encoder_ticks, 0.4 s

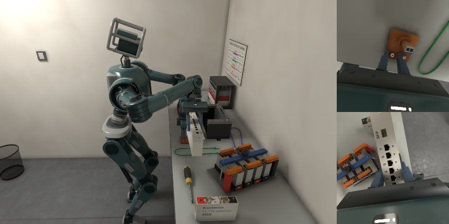R joints 123 71 -108 115 -97 115 126, 383 -422 244, 0 -46 -89, -100 -1 1, 42. L joints 83 -10 -99 79 -95 81 93, 363 -144 30, -1 0 -100, 4 -100 0, 24. Torso joints 391. Base. Camera 250 -1205 712, 2 90 -44, 100 -2 0
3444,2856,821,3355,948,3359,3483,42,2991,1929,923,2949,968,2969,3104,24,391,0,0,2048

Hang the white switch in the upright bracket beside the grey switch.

3446,2854,822,3356,950,3363,3484,30,2991,1929,922,2951,968,2969,3105,0,391,0,0,2048
